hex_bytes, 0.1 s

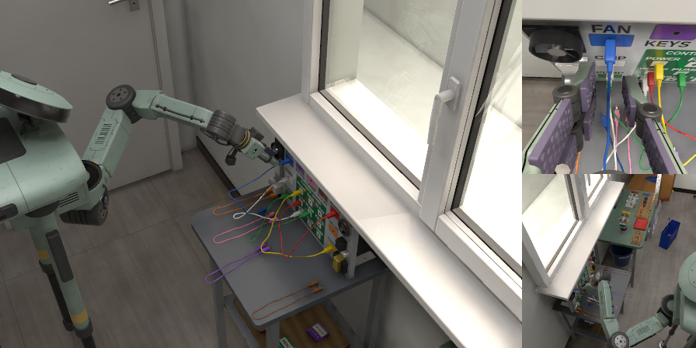R 11 1371 1559, 55 77 31, 49 0 -87, 24. Base. Camera 2361, -1 68 74, 100 1 0

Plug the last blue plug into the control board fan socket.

7537F775583E77A79DCCC800800800
